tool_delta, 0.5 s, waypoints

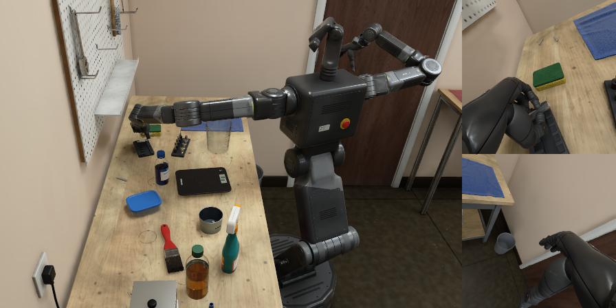R 604 765 1966, 0 100 1, -68 0 74, 96, tips 15 -12 123, 21 106 124, 4 106 125, -13 107 122, -28 104 102. L -332 1029 1635, 15 98 12, 39 6 -92, 0, tips 18 -35 106, 19 -54 107, 7 -45 65, -10 -43 57, -22 -42 52. Base. Camera 1242, 3 56 83, 100 -5 0

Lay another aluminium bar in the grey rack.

R500501500t500500500r500500500 L476487527501500499500t501497498i501503498m500500500r500500500l500500500 B500500500
